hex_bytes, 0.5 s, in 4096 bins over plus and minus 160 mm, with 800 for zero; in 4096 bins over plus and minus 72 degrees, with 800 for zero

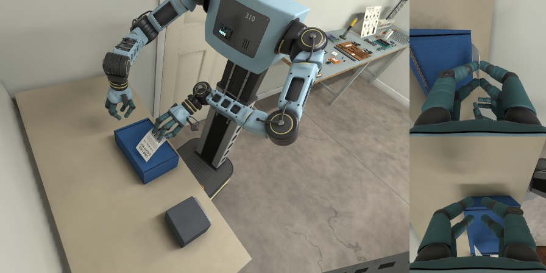R -196 671 627, -2 100 -2, 79 3 61, 12, tips 19 -14 131, 19 14 131, -19 14 131, -19 -14 131. L -32 634 516, -63 58 -51, -45 -81 -36, 0, tips 19 8 130, 19 -4 129, -19 -3 130, -19 8 131. Base. Camera 811, 16 75 64, 98 -21 0

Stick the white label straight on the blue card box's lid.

7E48077FD7ED8097EDE5A80080080080080080080080080080080080066961D8917F7815800FFF800800800800800800800800800800800800800800800
